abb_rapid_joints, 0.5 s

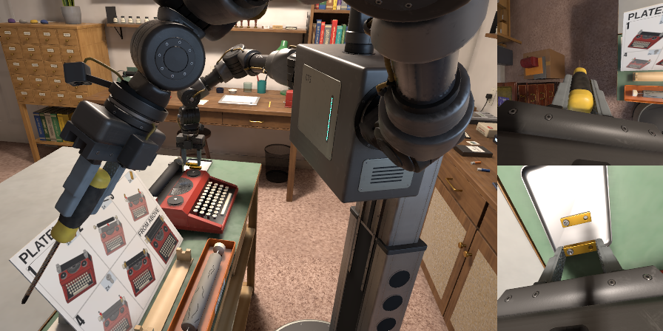R joints 85 73 -118 84 -57 2 32, 405 -612 853, 0 0 -100, -94 34 0, 51. L joints 141 38 -125 119 -71 -2 126, 565 320 1246, 56 15 -82, -48 -74 -47, 29. Torso joints 806. Base. Camera 437 704 1472, -19 -88 -44, -98 20 2
T_ROB_R: MoveAbsJ [85.2,73.0,-118.5,83.6,-56.7,2.2,31.7], vmax, fine, tool0;
T_ROB_R: g_MoveTo 51.4;
T_ROB_L: MoveAbsJ [141.1,37.6,-124.9,118.6,-70.8,-1.6,125.7], vmax, fine, tool0;
T_ROB_L: g_MoveTo 28.8;
Set_torso [805.7];
Set_base [0.0,0.0,0.0];

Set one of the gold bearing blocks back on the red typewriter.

T_ROB_R: MoveAbsJ [99.5,73.4,-113.8,94.5,-75.1,1.7,41.0], vmax, fine, tool0;
T_ROB_R: g_MoveTo 41.5;
T_ROB_L: MoveAbsJ [140.9,37.7,-124.9,118.5,-70.7,-1.8,125.6], vmax, fine, tool0;
T_ROB_L: g_MoveTo 0.0;
Set_torso [806.6];
